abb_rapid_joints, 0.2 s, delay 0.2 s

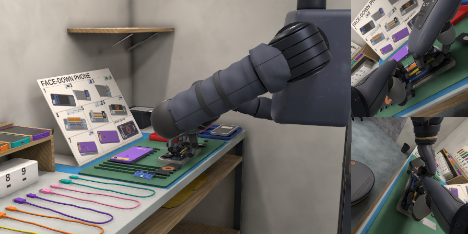R joints 7 40 -8 110 79 -85 -59, 410 -231 870, 1 7 -100, 14 99 7, 0, tips 18 40 106, 20 51 107, 7 44 66, -10 42 59, -22 41 53. L joints 60 -1 -96 100 19 -93 93, 420 -138 869, 7 -1 -100, -99 14 -7, 4, tips 17 -33 106, 18 -60 107, 7 -44 74, -10 -40 66, -21 -39 59. Torso joints 731. Base. Camera 55 1215 1291, 27 -94 -20, -96 -27 0
T_ROB_R: MoveAbsJ [6.6,40.5,-7.8,110.1,78.7,-85.4,-58.6], vmax, fine, tool0;
T_ROB_R: g_MoveTo 0.0;
T_ROB_R: Set_thumb [17.6,40.0,105.7];
T_ROB_R: Set_index [19.7,50.6,106.9];
T_ROB_R: Set_middle [6.6,43.9,66.2];
T_ROB_R: Set_ring [-9.8,41.6,58.6];
T_ROB_R: Set_little [-21.7,41.0,53.5];
T_ROB_L: MoveAbsJ [60.4,-1.0,-96.3,99.7,19.1,-93.0,93.5], vmax, fine, tool0;
T_ROB_L: g_MoveTo 3.7;
T_ROB_L: Set_thumb [17.3,-33.2,105.9];
T_ROB_L: Set_index [18.1,-60.3,107.0];
T_ROB_L: Set_middle [6.5,-43.5,74.4];
T_ROB_L: Set_ring [-10.1,-40.3,65.8];
T_ROB_L: Set_little [-21.1,-39.4,59.3];
Set_torso [731.2];
Set_base [0.0,0.0,0.0];

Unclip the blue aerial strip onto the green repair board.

T_ROB_R: MoveAbsJ [6.7,40.5,-7.8,110.1,78.6,-85.5,-58.6], vmax, fine, tool0;
T_ROB_R: g_MoveTo 0.5;
T_ROB_R: Set_thumb [21.5,62.2,90.6];
T_ROB_R: Set_index [24.0,31.9,92.3];
T_ROB_R: Set_middle [6.6,44.8,64.6];
T_ROB_R: Set_ring [-9.8,43.0,56.9];
T_ROB_R: Set_little [-21.6,41.3,52.3];
T_ROB_L: MoveAbsJ [60.2,-0.9,-96.5,99.5,19.0,-92.4,93.4], vmax, fine, tool0;
T_ROB_L: g_MoveTo 0.0;
T_ROB_L: Set_thumb [17.3,-35.6,106.5];
T_ROB_L: Set_index [18.3,-54.7,107.8];
T_ROB_L: Set_middle [5.7,-43.6,74.1];
T_ROB_L: Set_ring [-10.2,-40.6,65.7];
T_ROB_L: Set_little [-21.6,-39.2,59.2];
